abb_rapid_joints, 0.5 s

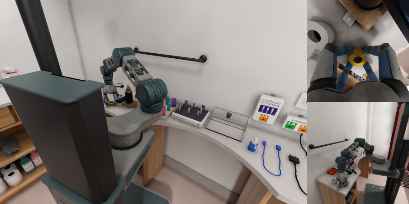R joints 20 -84 54 69 0 57 -103, 430 390 820, 0 0 -100, -98 21 0, 52, tips 0 -36 157, 36 0 157, 0 35 157, -35 0 157. Torso joints 573. Base. Camera -326 -308 1351, 81 36 -47, 41 -91 1
MoveAbsJ [19.6,-84.1,54.5,68.8,0.3,56.6,-103.4], vmax, fine, tool0;
g_MoveTo 52.4;
Set_thumb [0.0,-36.0,157.2];
Set_index [35.8,0.0,157.2];
Set_middle [0.0,35.4,157.4];
Set_ring [-35.3,0.0,156.9];
Set_torso [573.3];
Set_base [0.0,0.0,0.0];

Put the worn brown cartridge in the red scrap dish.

MoveAbsJ [19.3,-83.8,51.8,68.9,0.4,59.0,-103.0], vmax, fine, tool0;
g_MoveTo 59.8;
Set_thumb [0.0,-39.6,157.3];
Set_index [38.8,0.0,157.2];
Set_middle [0.0,39.4,157.4];
Set_ring [-39.3,0.0,157.0];
